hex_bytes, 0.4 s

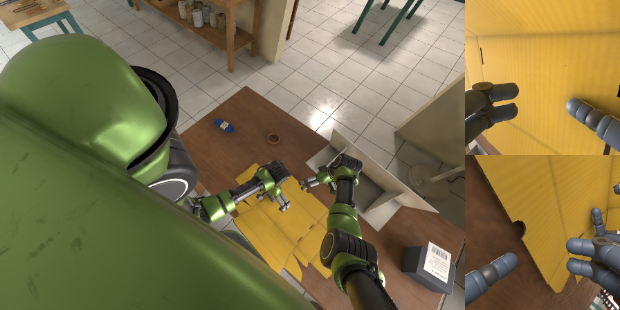R 331 867 312, -64 76 -12, -69 -64 -34, 47, tips 0 -33 130, 12 31 131, -12 31 131. L 205 877 224, 33 81 -49, -46 59 66, 47, tips 0 32 130, 12 -31 131, -12 -32 130. Base. Camera 1680, 0 88 48, 100 0 0

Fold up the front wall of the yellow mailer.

821884873800800800A0780080080080080080080080080080083383E800800800926800800800800800800800800800800800800
